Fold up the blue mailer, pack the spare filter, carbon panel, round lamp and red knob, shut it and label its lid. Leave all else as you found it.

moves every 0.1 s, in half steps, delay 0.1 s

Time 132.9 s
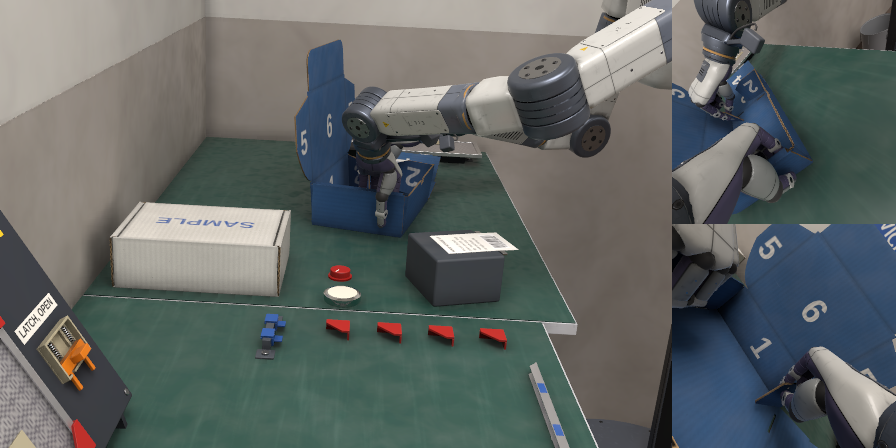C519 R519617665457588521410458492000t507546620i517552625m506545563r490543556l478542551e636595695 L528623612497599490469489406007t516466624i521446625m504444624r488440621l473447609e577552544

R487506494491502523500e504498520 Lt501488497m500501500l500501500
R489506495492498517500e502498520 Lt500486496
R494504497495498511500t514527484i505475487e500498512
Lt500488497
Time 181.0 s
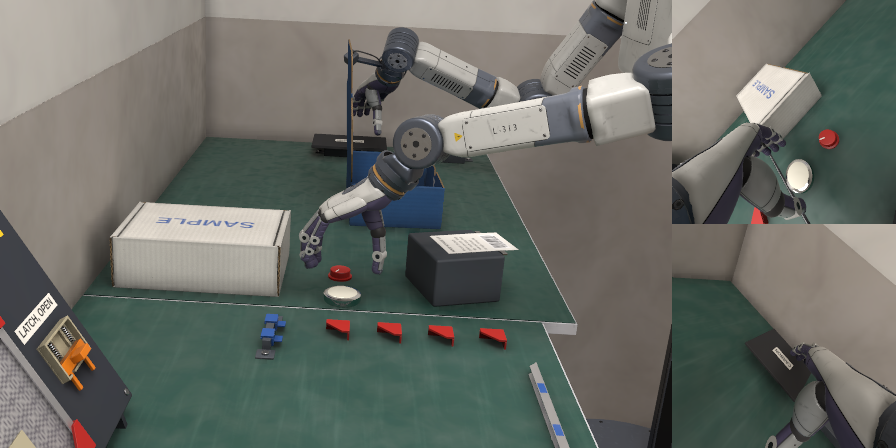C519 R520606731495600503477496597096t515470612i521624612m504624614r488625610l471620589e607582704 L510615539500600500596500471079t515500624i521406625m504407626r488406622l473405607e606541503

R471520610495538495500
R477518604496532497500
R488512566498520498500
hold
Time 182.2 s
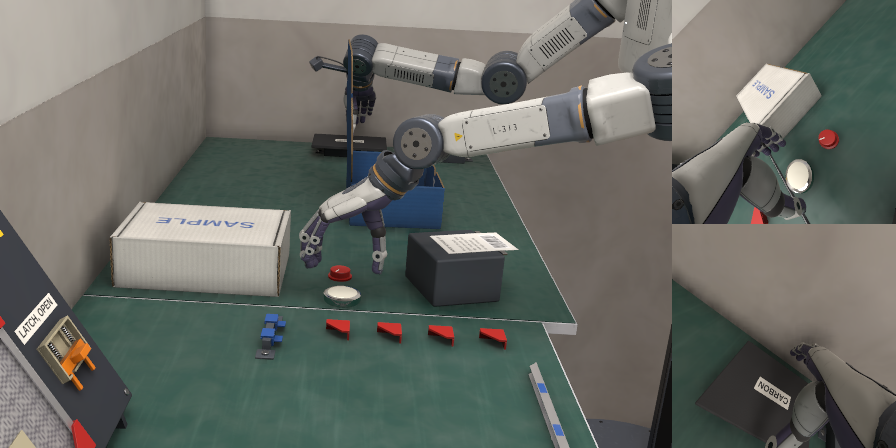C519 R514618753500600500503500600096t515470612i521624612m504624614r488625610l471621589e595571708 L510615539500600500596500471079t515500624i521406625m504407626r488406622l473405607e606541503

R500528500
R500516500
R500506500
hold
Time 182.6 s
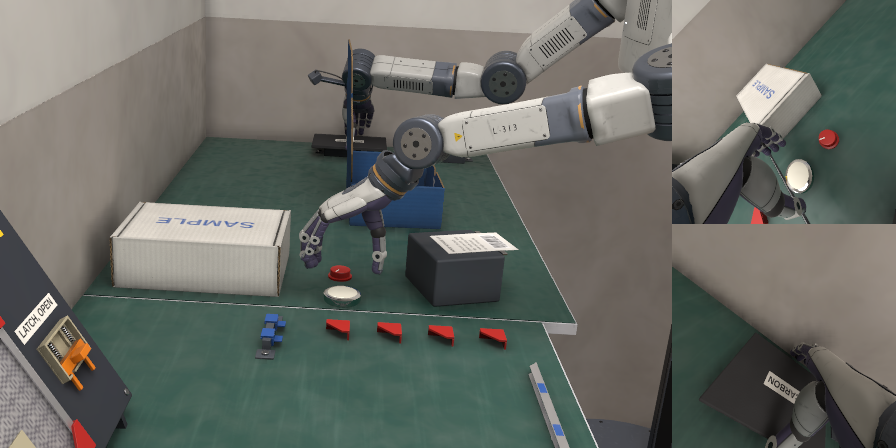C519 R514623753500600500503500600096t515470612i521624612m504624614r488625610l471621589e595571708 L510614539500600500596500471079t515500624i521406625m504407626r488406622l473405607e606541503

hold
Rt500506505i500487509m500488509r500488508l501489510
Rt500511507
Ri500487508m500487508r500488508l501488509
Rt500507504i500487507m500486505r500489506l500490507
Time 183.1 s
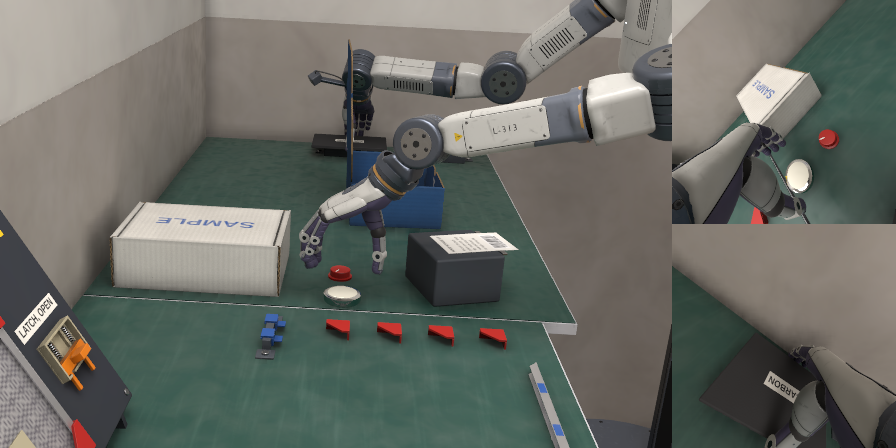C519 R514623753499600500503500600096t515476617i521614620m504614622r488614617l472611598e595571708 L510615539500600500596500471079t515500624i521406625m504407626r488406622l473405607e606541503

R500502500t500497499i500499500m500487503r500490504l500489507
Rt500498498i500497501m500499500r500501500l500497502
Rt499507502i500496501r500502500
Rt499515506i499492503m500502499r500502500
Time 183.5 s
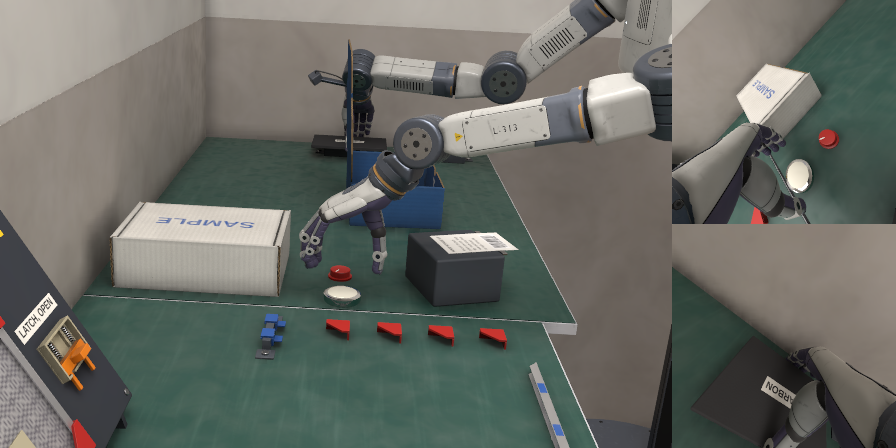C519 R514623753500600500503500600096t516474616i521610621m504608624r487609620l472601604e595571708 L510615539500600500596500471079t515500624i521406625m504407626r488406622l473405607e606541503

Rt500513505i499493502r500498501
Rt500513504i499487504m500494502r500495501l499501500
Rt499510503m500492502
Rt497509502i500484505
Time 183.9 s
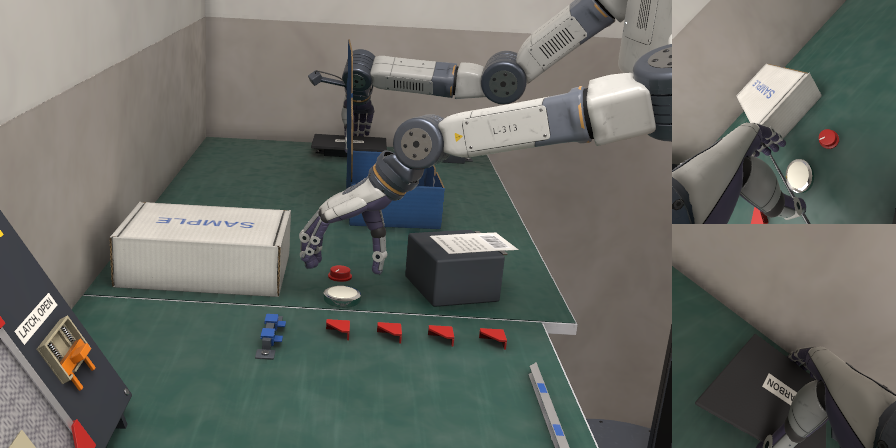C519 R514623753499600500503500600096t517481619i521613620m504611623r487611620l472601604e595571708 L510614539500600500596500471079t515500624i521406625m504407626r488406622l473405607e606541503

Rt496508502r501496501
R502496498500498500500
R510474487502490500500
R523452471502482502500
